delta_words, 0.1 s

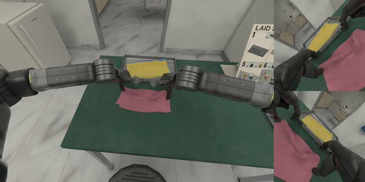R 136 478 378, 2 100 1, -11 -1 99, 70, tips 15 8 124, 21 93 126, 4 93 125, -10 40 66, -22 39 59. L -65 478 402, -2 100 1, -30 0 -95, 40, tips 16 -38 124, 21 -97 125, 4 -89 125, -10 -41 63, -21 -39 57. Base. Head 6 49. Camera 516, 0 78 62, 100 0 0

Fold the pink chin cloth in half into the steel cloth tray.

R right 0 close 3t501503500i500498500m500498500r500500500l500500499 L close 3t500499500i500505500m500500500r500500500l500500500 B500500500 E501500
